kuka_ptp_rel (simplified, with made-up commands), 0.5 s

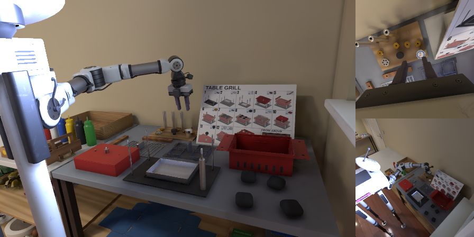R joints -24 97 87 80 94 86 129, 861 -167 166, 23 -2 -97, -9 -100 0, 38. Torso joints 623. Base. Camera -128 -604 423, 87 42 -28, 41 -91 -6

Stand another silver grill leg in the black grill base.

PTP_REL {A1 6.99, A2 -1.51, A3 1.66, A4 -24.59, A5 0.31, A6 -2.05, A7 12.98}
